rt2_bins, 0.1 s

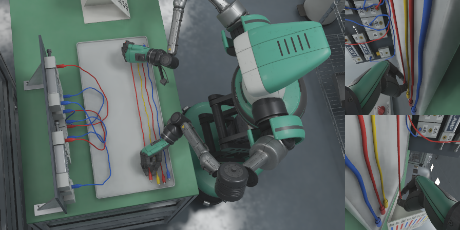R 520 -289 45, 13 -84 -53, 99 13 4, 0, tips 15 36 125, 16 58 126, 6 44 66, -10 42 59, -22 41 53. L 521 223 16, 14 84 -53, -99 14 -4, 1, tips 15 -36 124, 16 -59 126, 7 -45 65, -10 -42 59, -22 -41 53. Base. Camera 720 570 1592, -19 -33 -93, -97 20 13

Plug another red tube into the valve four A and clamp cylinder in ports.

0 128 128 128 128 128 128 255 128 128 128 128 128 128 128 128 128 128 128 128 128 128 128 128 128 129 128 128 128 252 128 130 128 128 126 128 128 128 128 128 128 128 128 128 128 128 128 128
